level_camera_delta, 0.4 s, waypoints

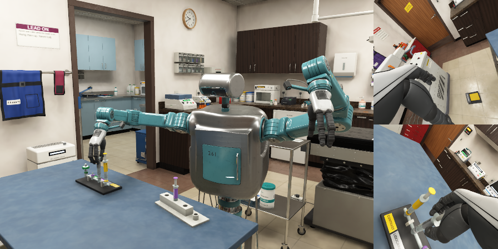R -398 375 1239, 1 100 1, -26 1 -97, 25, tips 15 27 124, 24 67 126, 6 67 125. L 377 172 799, 0 100 0, 10 0 100, 96, tips 15 12 123, 21 -106 124, 4 -106 125. Base. Camera 508, 0 17 99, 100 0 0

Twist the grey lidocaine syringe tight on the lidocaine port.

R499500499499416500501t500500500i500500500m500500500 L500500500 B500500500
